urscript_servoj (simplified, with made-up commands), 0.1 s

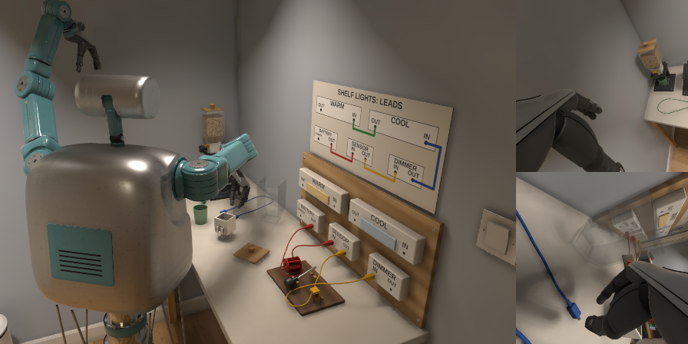R joints 101 12 -121 48 113 -114 141, 501 -222 65, -37 21 -90, -48 -88 0, 13, tips 15 27 125, 15 66 125, 7 43 74. L joints 146 33 -69 45 78 -116 12, 480 342 585, 0 0 -100, -100 0 0, 96, tips 15 12 123, 21 -106 124, 4 -106 125. Torso joints 291. Base. Camera -849 -596 706, 92 19 -34, 21 -98 0
right: servoj([1.7663, 0.2069, -2.1124, 0.8363, 1.9762, -1.9859, 2.4607])
right: rq_move(221)
right: set_thumb([0.015, 0.027, 0.125])
right: set_index([0.015, 0.066, 0.125])
right: set_middle([0.007, 0.043, 0.074])
left: servoj([2.5506, 0.5720, -1.2094, 0.7929, 1.3541, -2.0169, 0.2048])
left: rq_move(0)
left: set_thumb([0.015, 0.012, 0.123])
left: set_index([0.021, -0.106, 0.124])
left: set_middle([0.004, -0.106, 0.125])
set_torso([0.291])
set_base([0.000, 0.000, 0.0000])

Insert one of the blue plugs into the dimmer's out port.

right: servoj([1.7601, 0.2050, -2.1133, 0.8322, 1.9727, -1.9814, 2.4583])
right: set_thumb([0.016, 0.027, 0.124])
right: set_middle([0.007, 0.044, 0.074])
set_base([0.000, 0.000, -0.0001])
